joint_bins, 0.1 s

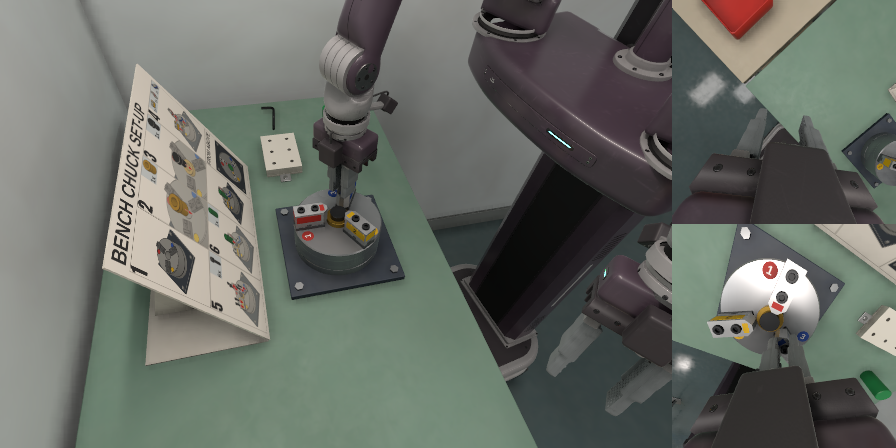R joints -17 31 34 92 1 23 -13, 424 -78 128, 0 1 -100, 48 -88 0, 16. L joints 30 2 33 128 -13 -2 13, 337 348 229, 30 17 -94, 49 -87 0, 48. Torso joints 813. Base. Camera 633 372 624, -26 -58 -77, -93 37 4

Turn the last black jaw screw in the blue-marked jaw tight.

127 127 129 128 129 127 83 42 128 128 128 128 128 128 128 130 128 128 128 128
